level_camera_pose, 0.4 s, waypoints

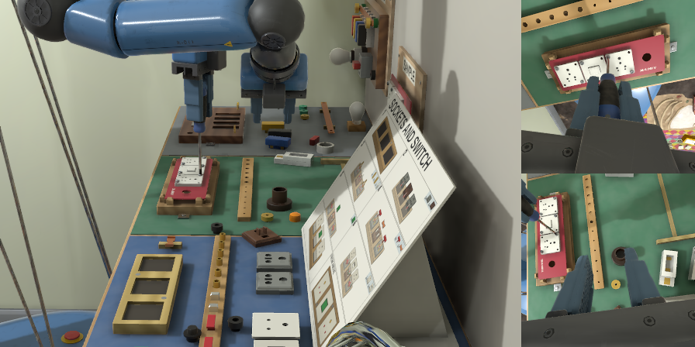R 20 329 1207, 0 75 67, 100 1 0, 37. L -103 363 1330, 0 100 0, -41 0 -91, 22. Base. Camera 510, 0 34 94, 100 -1 0
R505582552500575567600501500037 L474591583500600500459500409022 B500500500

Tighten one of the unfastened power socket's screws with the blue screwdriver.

R505582552499575567600501500037 L474591583500600500402500482000
